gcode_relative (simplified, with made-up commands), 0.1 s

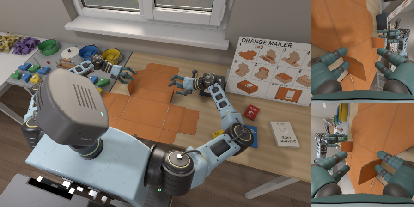R 572 -108 74, 12 87 -48, 19 -50 -85, 60, tips 19 -38 120, 19 39 121, -19 38 120, -19 -38 120. L 572 134 74, 10 -87 -49, -20 -50 84, 60, tips 19 38 120, 19 -39 120, -19 -38 120, -19 38 120. Base. Camera -61 -253 821, 54 23 -81, 29 -95 -7

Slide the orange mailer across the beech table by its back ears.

T1 G91 G1 X5.5 Y8.1 Z-3.7 A0.0 B0.0 C0.0 S60.2
T2 G91 G1 X5.3 Y-7.6 Z-3.9 A0.0 B0.0 C0.0 S60.2
